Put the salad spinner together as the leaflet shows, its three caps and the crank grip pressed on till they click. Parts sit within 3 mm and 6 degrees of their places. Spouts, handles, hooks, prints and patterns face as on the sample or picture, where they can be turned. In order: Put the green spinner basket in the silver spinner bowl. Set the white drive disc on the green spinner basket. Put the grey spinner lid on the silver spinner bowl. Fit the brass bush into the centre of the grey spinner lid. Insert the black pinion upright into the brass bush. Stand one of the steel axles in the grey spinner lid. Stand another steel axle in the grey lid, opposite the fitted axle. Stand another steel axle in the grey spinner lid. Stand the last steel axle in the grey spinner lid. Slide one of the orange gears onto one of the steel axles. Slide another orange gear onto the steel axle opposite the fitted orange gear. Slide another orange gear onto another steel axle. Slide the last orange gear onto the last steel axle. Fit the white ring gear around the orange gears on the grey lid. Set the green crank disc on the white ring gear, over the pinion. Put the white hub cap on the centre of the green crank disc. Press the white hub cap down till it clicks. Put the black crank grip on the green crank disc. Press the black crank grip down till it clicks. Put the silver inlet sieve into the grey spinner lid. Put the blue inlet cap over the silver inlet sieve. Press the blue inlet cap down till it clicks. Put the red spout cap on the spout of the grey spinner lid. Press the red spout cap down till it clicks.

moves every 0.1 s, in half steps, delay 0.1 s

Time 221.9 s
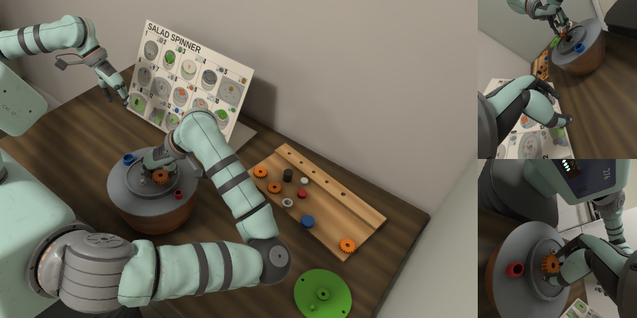C548 R461682397497596526401500489021t512516604i513561605m506537556e520672337 L423680460500600500412500548024t513486604i513436605m506464562e333649462

R501508498
R500508497
R500508497
R500506497
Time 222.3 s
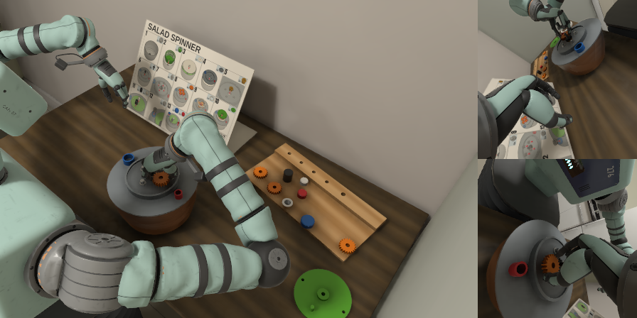C548 R461684397497596526401500489021t512516604i513561605m506537556e520674336 L423680460500600500412500548024t513486604i513436605m506464562e333649462

hold
hold
Rt501504500i500496500
R498496499t500501500i500499500
Rt500499500i500501500
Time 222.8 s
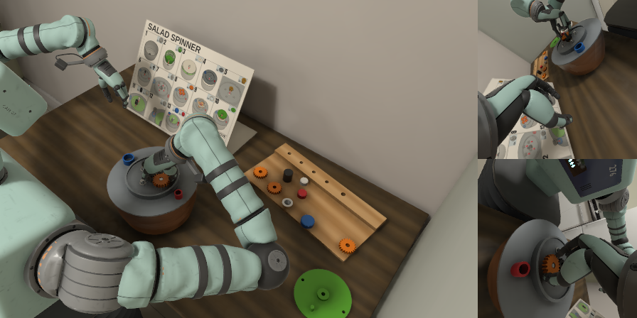C548 R461685397497596526401500489021t512515604i513562605m506537556e519675336 L423680460500600500412500548024t513486604i513436605m506464562e333649462

R500496497t500499500i500501500
Rt500498500i500502500
Rt500497500i500502500
R498496499t500498500i500502500
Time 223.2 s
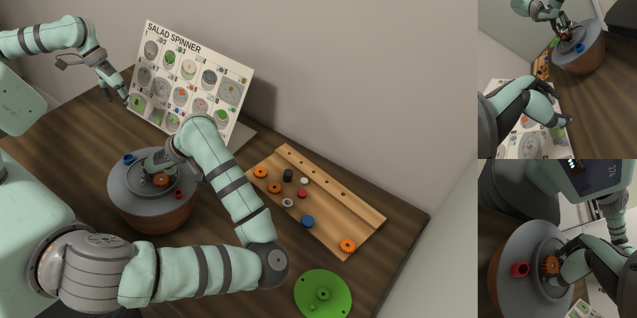C548 R461685397497596526401500489024t512514604i513564605m506537556e519674336 L423680460500600500412500548024t513486604i513436605m506464562e333649462

Ri500502500m500499503
R500494497m500499504
R503474500498506499500t501500500m500500505
R510456503496514499500i500501500
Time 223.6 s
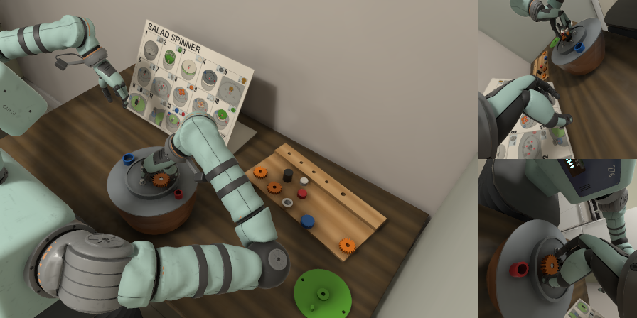C548 R461685397497596526401500489026t512512604i512566605m506537558e520674336 L423680460500600500412500548024t513486604i513436605m506464562e333649462

R533464517494524500500m500500502e508474499
R558482531494530500500t500498500i500503500m500500501e505488491
R571494537494534500500t500497500i500503500
R575498538494534500500m500500501
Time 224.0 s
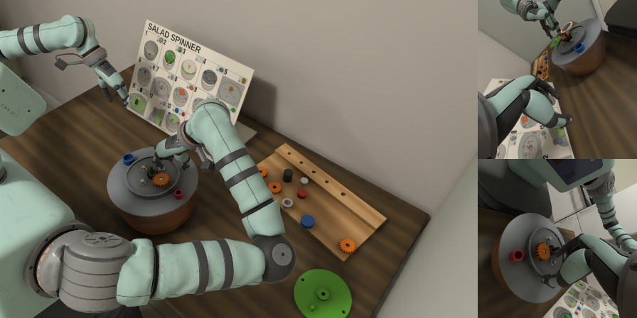C548 R470678402501598522400500509028t513512604i512568605m506537562e522668336 L423680460500600500412500548024t513486604i513436605m506464562e333649462

R577502540494534500500
R577508540493536502500
R575516538493536502500
R572524538494534500500
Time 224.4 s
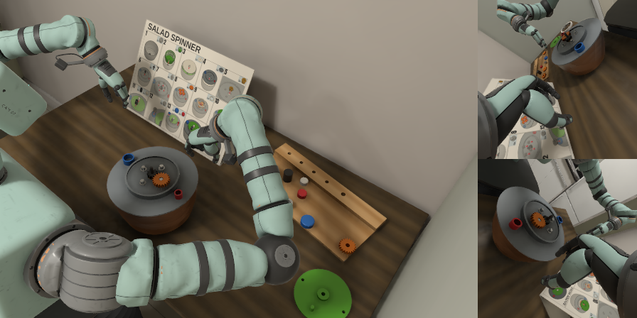C548 R487680411504599515406499535030t512510604i512569605m506537562e523666334 L423680460500600500412500548024t513486604i513436605m506464562e333649462

R567530536494534500500
R562534532494534500500e492518512
R561540531496534502500
R562546532495536503500
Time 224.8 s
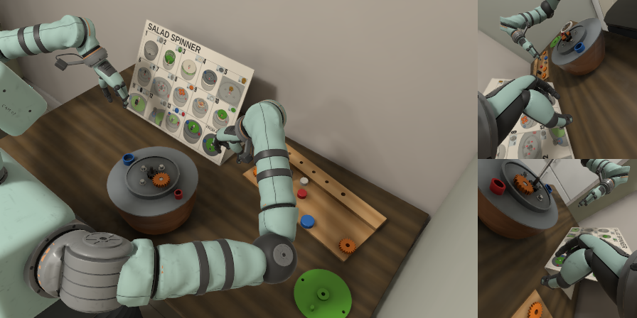C548 R502687419505600508418500558030t512510604i512569605m506537562e522668336 L423680460500600500412500548024t513486604i513436605m506464562e333649462

R562548532495536503500
R561550531497534503500
R559552532497534503500
R558552531496534505500
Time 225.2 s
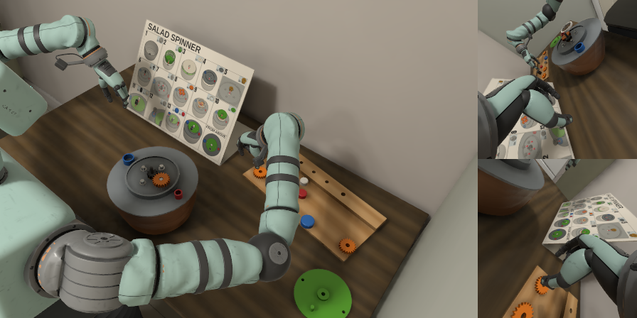C548 R516699426503600503436500577030t512510604i512569605m506537562e520672338 L423680460500600500412500548024t513486604i513436605m506464562e333649462

R543552521497530503500
R525548511499526502500
R510528503
R502506501500504500500
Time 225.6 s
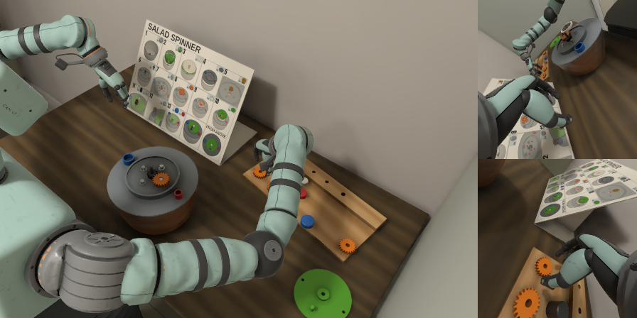C548 R525710431500600500454500589031t512510604i512569605m506537562e517675342 L423680460500600500412500548024t513486604i513436605m506464562e333649462

R498498499
hold
hold
R498496499
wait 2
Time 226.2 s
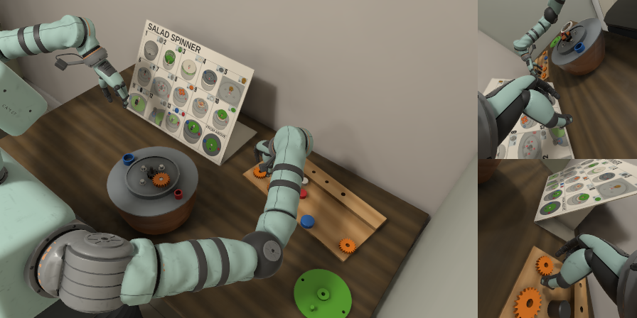C548 R525710431500600500455500589031t512510604i512569605m506537562e517676342 L423680460500600500412500548024t513486604i513436605m506464562e333649462

R498496499
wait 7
R495512503
R491530511
R493532508
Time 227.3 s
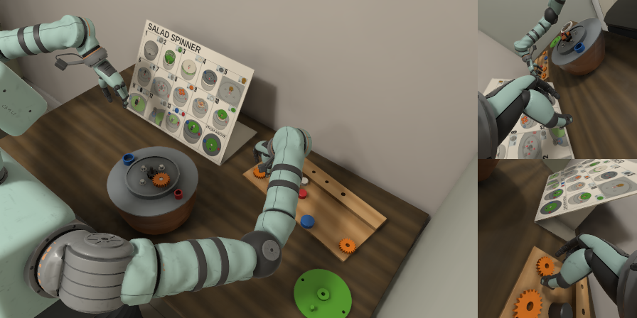C548 R524712431500600500454500589031t512510604i512569605m506537562e516676343 L423680460500600500412500548024t513486604i513436605m506464562e333649462

R497524500
R500512497
hold
hold
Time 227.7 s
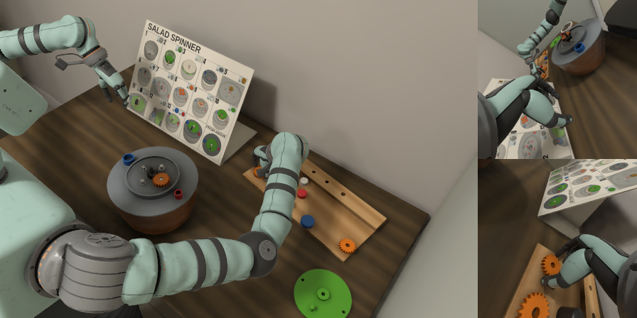C548 R523718433500600500454500589031t512510604i512569605m506537562e515679344 L423680460500600500412500548024t513486604i513436605m506464562e333649462

Rt500504500i500497500
Rt500506500i500495500
Ri500495500
Rt500505500i500495500
Rt500504500i500495500
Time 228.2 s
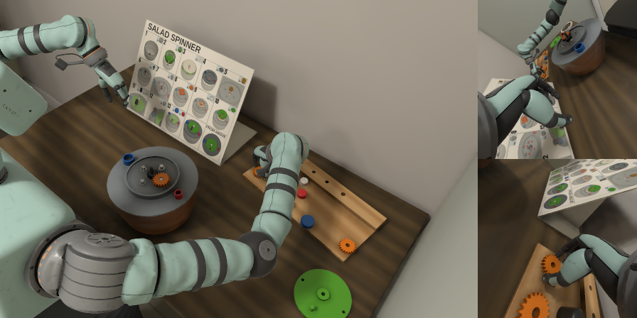C548 R523718433500600500454500589023t513515604i512564605m506537562e515679344 L423680460500600500412500548024t513486604i513436605m506464562e333649462

Rt500504500i500495500
Rt500502500i500497500
Rt500506499i501493499m500500498
Rt501511498i502489498m500500497
hold
Rt501512498i501488498m500500497
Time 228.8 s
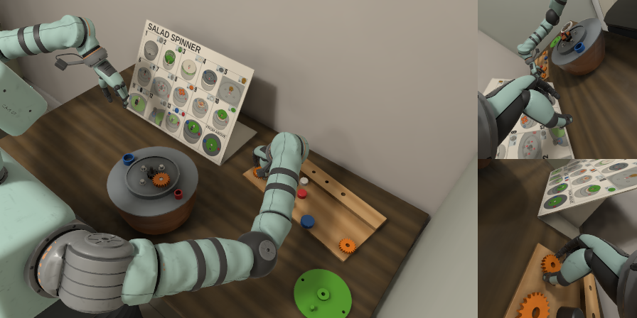C548 R523718433500600500454500589020t513516605i513562605m506537561e515679344 L423680460500600500412500548024t513486604i513436605m506464562e333649462

hold
Rm500500497
hold
hold
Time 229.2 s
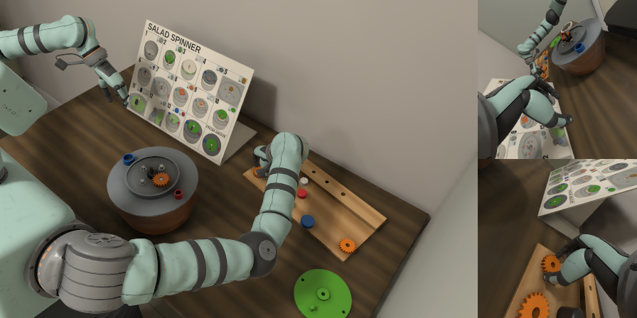C548 R523718433500600500454500589020t513517605i513561606m506537558e515679344 L423680460500600500412500548024t513486604i513436605m506464562e333649462

R493476496m500500498
R481456492
R450464481
R423480470m500500498
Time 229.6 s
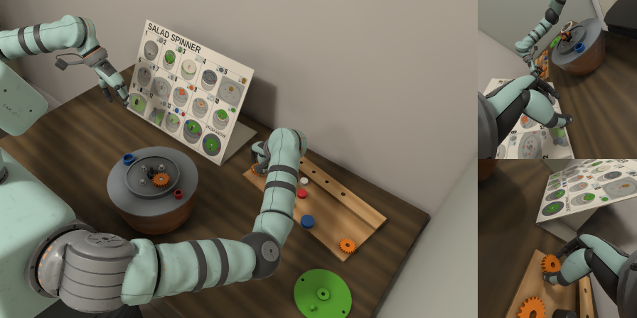C548 R520712432500600500455500589020t513517605i512561606m506537555e516678342 L423680460500600500412500548024t513486604i513436605m506464562e333649462

R421490469500500500500
R436494477
R464496487
R488496495
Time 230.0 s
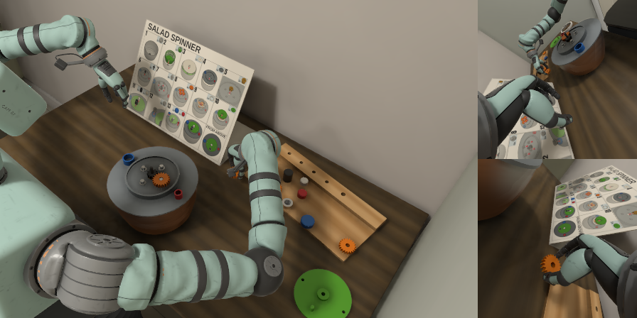C548 R505711426501600500455500589020t513517605i512561606m506537553e517680335 L423680460500600500412500548024t513486604i513436605m506464562e333649462

hold
hold
R500494497 L498494496
R500482497e500480500 L498482496e504492498
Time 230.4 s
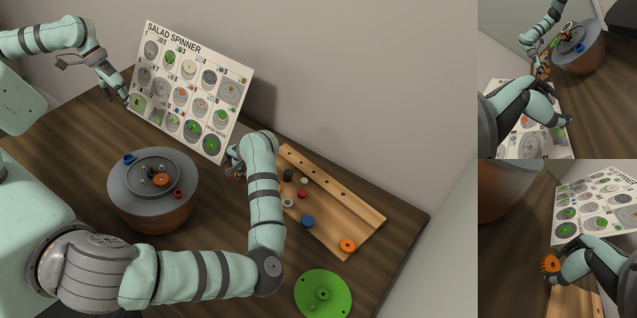C548 R505711426500600500455500589020t513517605i512561606m506537553e517680335 L423680460500600500412500548024t513486604i513436605m506464562e333649462

R500464497501500498500e498452499 L498464496501500498500e504476495
R497450497e497434497 L498452496e504464493
R495448496e494434500 L495450496e507462492
R500454497e493442502 L498454499e508464494
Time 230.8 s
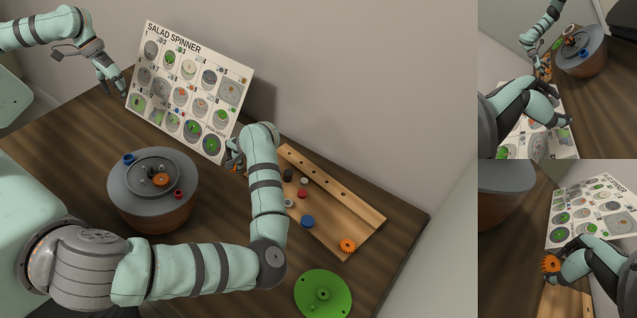C548 R505704426501600501455500589020t513517605i512561606m506537553e518670334 L423673460501600500412501548024t513486604i513436605m506464562e333643461

R501468498e489452504 L502466501e510470495
R502486501499500502500e487466502 L503484500499500502500e508482494
R500498500
L500500500
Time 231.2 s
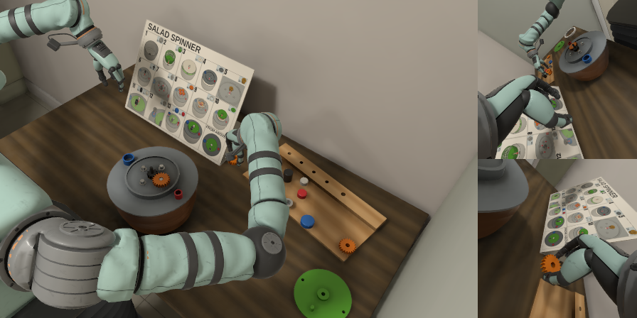C548 R505697426500600500455500589020t513517605i512561606m506537553e516659334 L423666460500600500412500548024t513486604i513436605m506464562e334636459

hold
hold
R500494497 L498496496
R490484494500502500500
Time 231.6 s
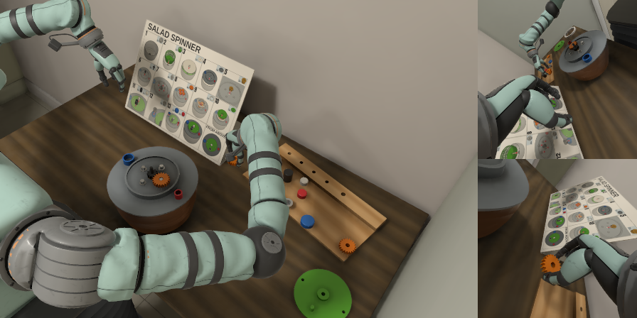C548 R505697426500600500455500589020t513517605i512561606m506537553e515659334 L423666460500600500412500548024t513486604i513436605m506464562e334637459

R474466488500506500500
R455450482500510500500
R439440476500512500500
R426440473502514501500
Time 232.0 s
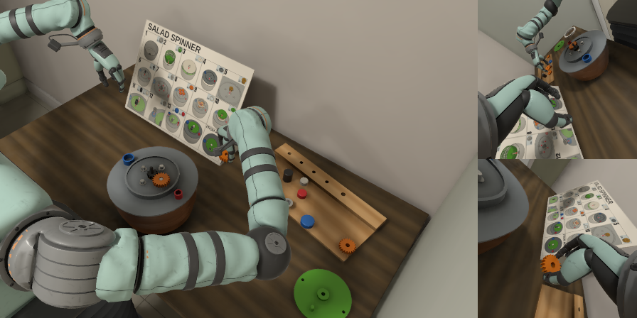C548 R497690424501600500460500592020t513517605i512561606m506537553e517656332 L423666460500600500412500548024t513486604i513436605m506464562e334637459

R417446471502514501500
R414456468499514502500
R412464467499514502500
R410472467500514503500
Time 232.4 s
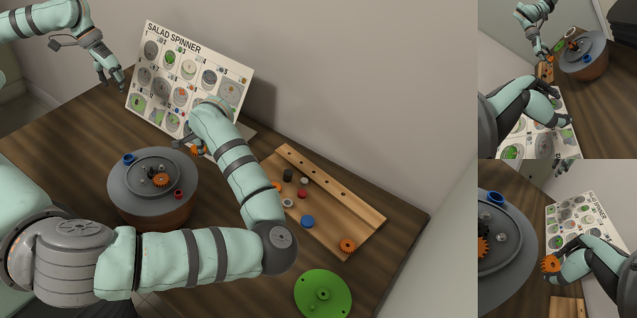C548 R479679417501600500470500596020t513517605i512561606m506537553e519650331 L423666460500600500412500548024t513486604i513436605m506464562e334637459

R407478467500514503500
R407478467499514502500
R408480466499514502500e484484555
R423490470499514502500e483494551
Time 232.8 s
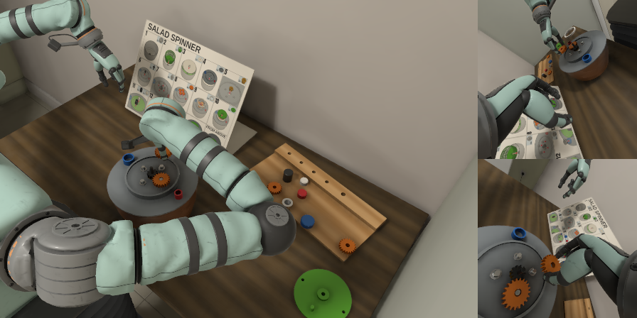C548 R459675410501600500481500598020t513517605i512561606m506537553e519645337 L423666460500600500412500548024t513486604i513436605m506464562e334637459

R444508479499512502500e483504538
R468514488502508501500
R488506492
R498500496499500502500
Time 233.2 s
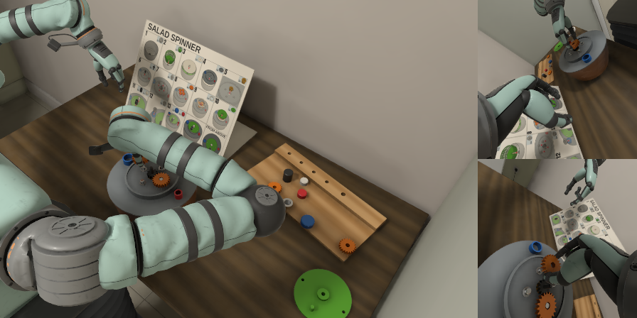C548 R449676407500600501488499599020t513517605i512561606m506537553e515645346 L423666460500600500412500548024t513486604i513436605m506464562e334637459

hold
L500496497
hold
hold
R500498494
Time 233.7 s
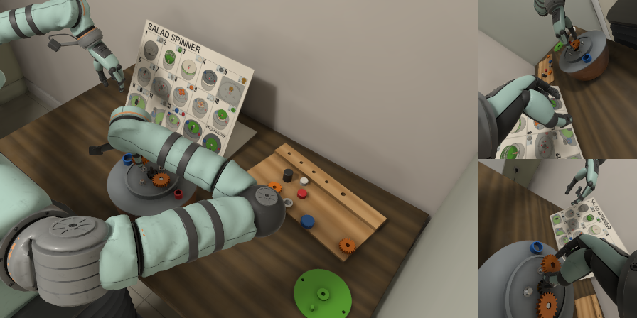C548 R448677407500600500488500599020t513517605i512561606m506537553e515646346 L423666460500600500412500548024t513486604i513436605m506464562e334637459

hold
hold
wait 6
R501500498
R501504498
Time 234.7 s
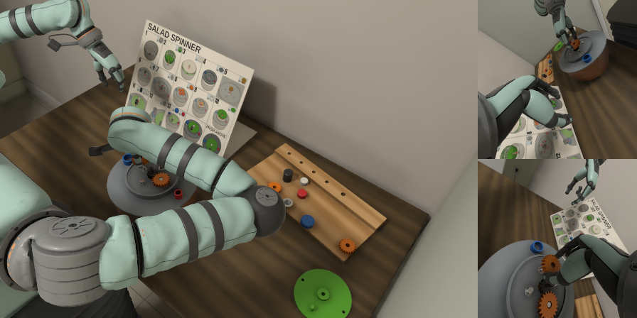C548 R448677407500600500488500599020t513517605i512561606m506537553e515646346 L423666460500600500412500548024t513486604i513436605m506464562e334637459

R500508497
R500508497
R500508497
R501508498
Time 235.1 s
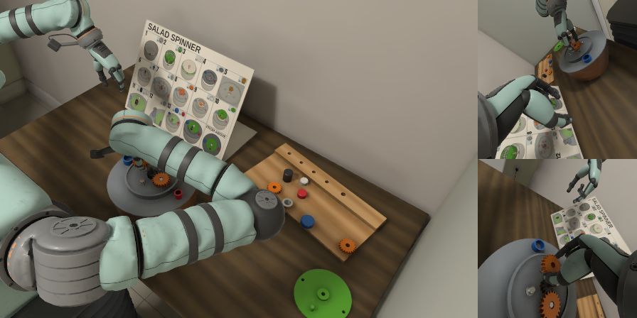C548 R449679407500600500488500599020t513517605i512561606m506537553e515647346 L423666460500600500412500548024t513486604i513436605m506464562e334637459

R501508498
R500508497
R500508497
R500508497
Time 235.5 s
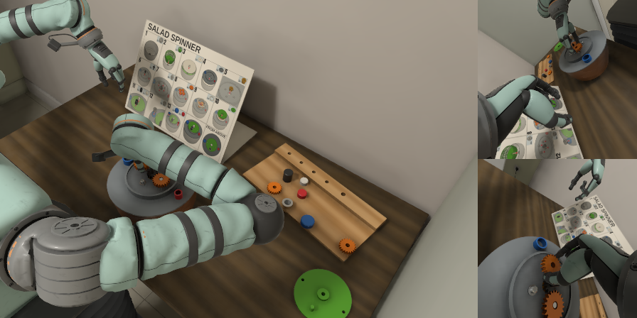C548 R449682407500600500488500599020t513517605i512561606m506537553e515649345 L423666460500600500412500548024t513486604i513436605m506464562e334637459

R500508497
R500508497
R498508499
R498508499
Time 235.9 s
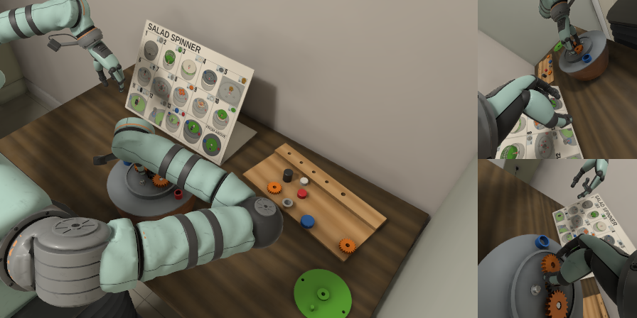C548 R449684407500600500488500599020t513517605i512561606m506537553e514651344 L423666460500600500412500548024t513486604i513436605m506464562e334637459

R500506497
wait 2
Rt500509498i501491498m500501499
R500496497t500503500i500497500m500501500
R500494497t500499500i500501500m500499500
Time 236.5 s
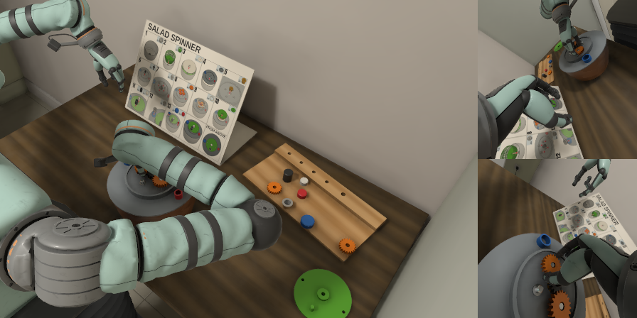C548 R449685407500600500488500599020t513517605i512561606m506537553e514653344 L423666460500600500412500548024t513486604i513436605m506464562e334637459

Rt500499500i500501500m500499501
Rt500498500i500502500
Rt500498500i500502500
Rt500496500i500504500m500500501
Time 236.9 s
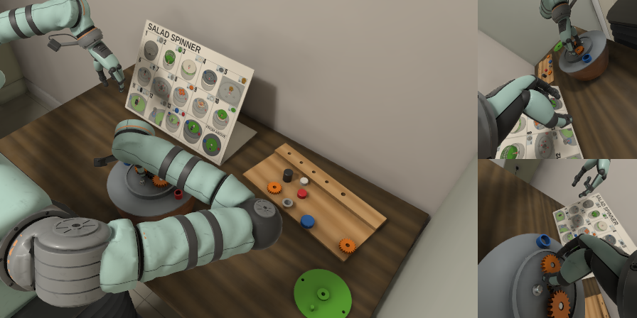C548 R449685407500600500488500599023t513515605i512563606m506537553e514652344 L423666460500600500412500548024t513486604i513436605m506464562e334637459

Rt500498500m500500505
hold
R501492498m500500505
R504470501500504500500i501500500m500500504
